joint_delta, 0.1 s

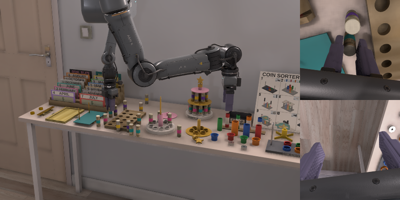R joints 13 -4 -21 89 6 -103 15, 483 -87 287, 0 0 -100, 0 100 0, 94. L joints -39 61 -62 83 14 -16 -60, -113 446 56, 0 0 -100, 73 -68 0, 25. Torso joints 786. Base. Camera 309 -1626 824, -9 94 -32, 100 9 -1

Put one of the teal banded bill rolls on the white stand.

L501498500497499501500492
